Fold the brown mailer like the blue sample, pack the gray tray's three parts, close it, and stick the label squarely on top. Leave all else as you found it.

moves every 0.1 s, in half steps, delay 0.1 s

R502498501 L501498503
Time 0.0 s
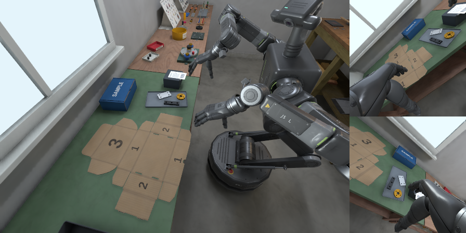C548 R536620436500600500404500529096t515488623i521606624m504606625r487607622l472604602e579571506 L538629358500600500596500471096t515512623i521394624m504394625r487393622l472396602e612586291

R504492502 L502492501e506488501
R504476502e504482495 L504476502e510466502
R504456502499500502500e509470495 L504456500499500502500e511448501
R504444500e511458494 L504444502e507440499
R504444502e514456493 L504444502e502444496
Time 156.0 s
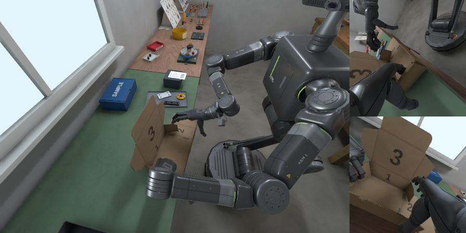C548 R515651367469594487409474532096t513465608i521629608m504629609r486617612l470606601e555613444 L488660313471596500459488409075t515498625i524408625m506408625r490460566l479461560e562620288

Rt502499499i500500499r501510494l501510489
R493500503499500497500t502504503i500494505m500495504r500498503l504492507 L499524502
R482498505498500489500t501510508i500489510m500490509r500489509l503489511 L498512499
R473496508498500482500t500512509i500488509m500488509r500488509l501489509 L498504496
R473494508498498482500t500510508i500487509m500488509r500489508 L497502493i499501500
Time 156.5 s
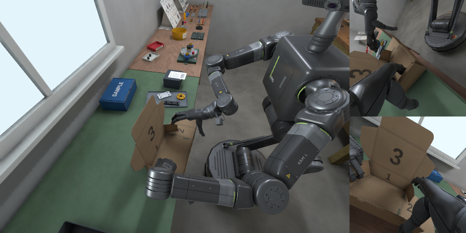C548 R513651367473595486408479532096t515470612i521622614m504623615r488620613l472612597e555613445 L488660312472596499459487410075t515498625i524408625m506408625r490460567l479461560e562620288

R481498506499498487500t500506504i500494504m500495504r500495503 L496502492
R487506505t500504502i500495503m500495503r500496503 L496502492
R492512504t500504502i500497502m500496503r500498501 L497504493r500501501
R495512504t500503502i500498501m500499500r500497502l500499501 Lr500501500
R496510502t500506501i500493502m500497500r500495502l500497502 Li500503501
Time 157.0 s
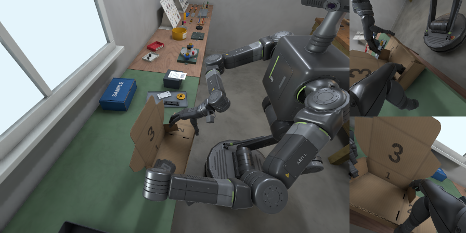C548 R510652368481597485406486531096t515479618i521611621m504612622r488612619l472608599e554612446 L487659311473596499459487410076t515498625i523407625m506408625r490459571l479461560e561619289

R496510502t501517504i499488503m500494500r500496502 Li500504501r500502499
R497508501t501515504m500495501 L499508497r500502498
Rt501516505i500490504m500493503r500497501l500498502 L500514500
Rt501488496i501509498m499503501r500503498l500500501 L501520503i501503500r500500499
Rt501491498i501512496r500504498l500503498 L502526501r500500498
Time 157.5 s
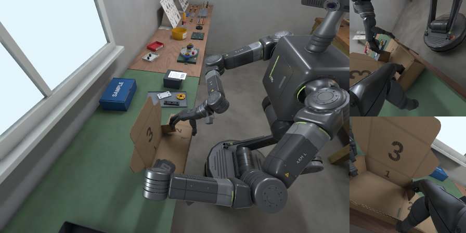C548 R509654368481597485406486531096t514490622i521598626m504605624r488607621l471605602e555613446 L487659311472596498459487410074t515498625i523409626m506408625r490461568l479461560e561619289

Rt501492498m500505499 L502528501
Rt500500501l500503498 Lr499499500
R499500502t500502501 L498498499500500500500
hold
R499498502l500503498 L498500499498500499500i499500500r500500502
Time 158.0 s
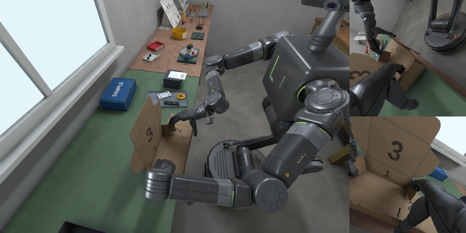C548 R509654368481597486406486531096t515483621i521611621m504611623r487611619l472607601e555613446 L487659312471596500459488410074t515498625i524409626m506408625r490460565l479461560e562620289

hold
hold
L502514501495498497500r500500501
L503526499492498494500
R500500500 L503528499
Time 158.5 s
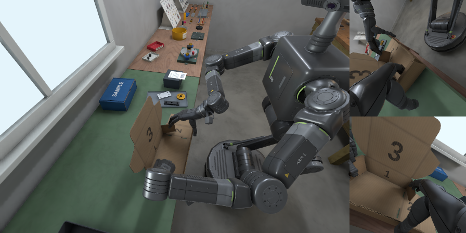C548 R509654368480597485406486531096t515483621i521611621m504611623r488611619l472609599e555613446 L487660312472596499459487410075t515498625i524408625m506408625r490460565l479461560e561619289

hold
R497502501503500499500 Lr500499504
hold
R497500501500500500500 Li500500499r500499505
hold
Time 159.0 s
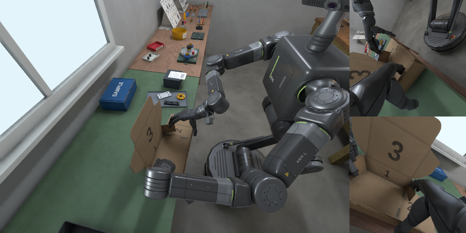C548 R509654368481597487406485531096t515483621i521611621m504611623r488611619l472609599e555613446 L487660312472596498459486410074t515498625i523409625m506408625r490460564l479461560e561620289

R496502502498500496500 L501526498r500499506
R496506502498500492500 L501526503
R493508503498500489500 Li500500501
R494510501498500489500 Lr499499506
hold
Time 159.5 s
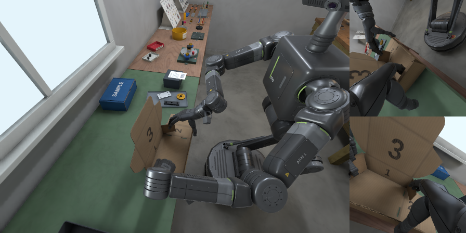C548 R509655368486598485405491531096t515483621i521611621m505611623r487612619l472609599e555613446 L487660312472596498459487410075t515498625i523408625m506408625r491460564l479461560e561620289

R496506502498500496500m498501500 Lr499499506
Lr500499507
Rm498501499r501498501
hold
Rm498501499r502497501 Lr499498506
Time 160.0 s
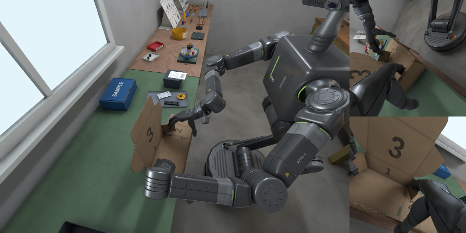C548 R508655368487598484405493531096t515483621i521611621m505611623r486613619l472609599e555614446 L487660312472596498460487410075t515498625i523408625m506408625r490461566l479461560e561620289

hold
Rm497501500 Li498514500m498515500
Rr502496501 Li498518500m498514501
Rr503496501 Li497518499m498514500
Rm497502500 Li498518498m499513499
Li498518498m499514498
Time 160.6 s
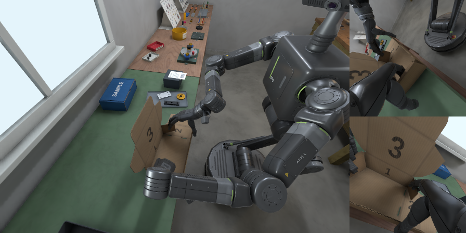C548 R508655368487598484405493531096t515483621i521611621m505610623r487612619l472609599e555614446 L487660313472596499459487410063t515498625i521418626m504421626r490461566l479461560e561620289

Li498518497m500515497
Rm496502500 Li499518497m501515497
Rr503495502 Li499517497m501514496
Rm496502499r504495502
R497502501
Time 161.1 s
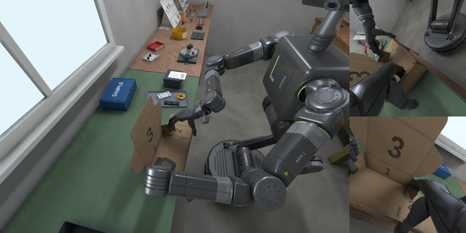C548 R508655369487598484405493531096t515483621i521611621m505610623r487613619l472609599e555614446 L487660314473596499459487410057t515498625i520424625m504428626r490461565l479461560e561620290

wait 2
Rm495503499r504494502 Lt502484500
Lt503469500
Lt504466498
Lt504469495
Lt503475494
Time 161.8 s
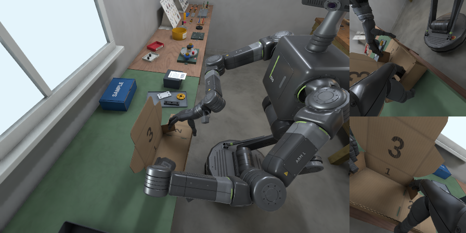C548 R508655369488598484405493531096t515483621i521611621m505610623r487612619l472609599e555614446 L487660314473596499459487410025t519466624i520424625m504428626r490461565l479461560e561620290

Rm494504499r505494501
Lt501492497
Rr505493501 Lt501488494
Rr505493502 Lt500483490r500498506
Lt500479487
Lt500476485
Lt499474483i500516497
Rm493504499 Lt499472481
L497520491
Rm493505498r506493502 L497516491
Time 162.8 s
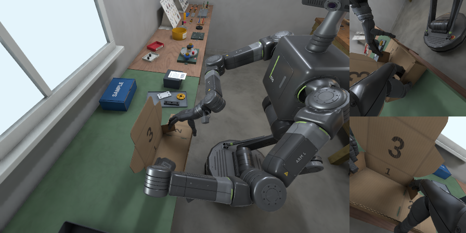C548 R508655369487598485405493531096t515483621i521611621m505610623r487612619l472609599e555614446 L487660313473596498458486410010t520449620i521422626m503426626r490459566l479461560e561620290

L497512491
Rr506492503 L497510491
L497506491
L497504491
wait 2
Rm492506498 Lt495495497i501507500m501507500
